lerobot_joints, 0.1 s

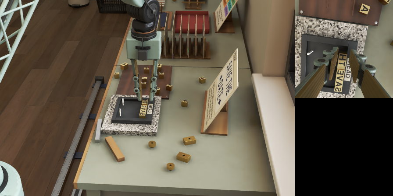R joints 34 34 112 0 34 -39, 609 -397 66, 0 0 -100, 7 -100 0, 29. Torso joints 54. Base. Camera -830 -664 923, 84 15 -51, 17 -99 -2
{"j1.pos": 34.5, "j2.pos": 33.9, "j3.pos": 112.0, "j4.pos": 0.2, "j5.pos": 33.9, "j6.pos": -38.8, "grip.pos": 17, "t1.pos": 53.9, "forward.pos": 0.0, "left.pos": 0.0, "turn_left.pos": 0.0}

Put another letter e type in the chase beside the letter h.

{"j1.pos": 34.1, "j2.pos": 34.2, "j3.pos": 109.0, "j4.pos": 0.0, "j5.pos": 36.9, "j6.pos": -35.7, "grip.pos": 17, "t1.pos": 53.9, "forward.pos": 0.0, "left.pos": 0.1, "turn_left.pos": 0.0}
